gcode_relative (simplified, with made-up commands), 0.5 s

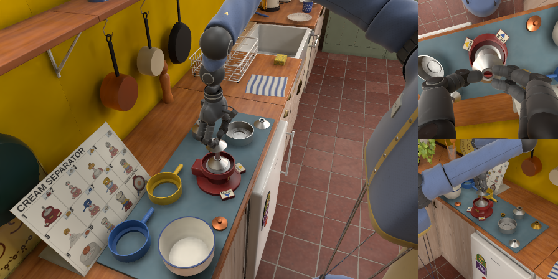R 651 -93 1124, -1 -1 -100, 34 94 -1, 16, tips 0 -22 159, 15 16 160, -15 17 161. Base. Camera 382 686 1819, 27 -72 -64, -95 -31 -5

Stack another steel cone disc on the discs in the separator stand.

G91 G1 X-2.9 Y0.8 Z-10.8 A0.0 B0.0 C0.0 S1.3
